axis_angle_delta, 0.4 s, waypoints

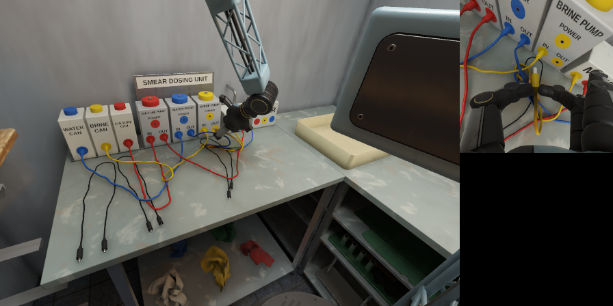R 711 -139 899, 68 -1 -74, 23 -95 22, 7, tips 0 -18 158, 30 107 171, 0 13 160, -30 95 176. Camera 119 391 1332, 59 -58 -56, -67 -74 7

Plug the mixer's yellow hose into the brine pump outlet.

position: 3.6 -3.2 -3.2; rotation: 0.02 0.14 -0.99 24.8; gripper: 0.0; thumb: 0.0 1.6 -1.0; index: 0.0 0.1 0.0; middle: 0.0 -2.4 -1.6
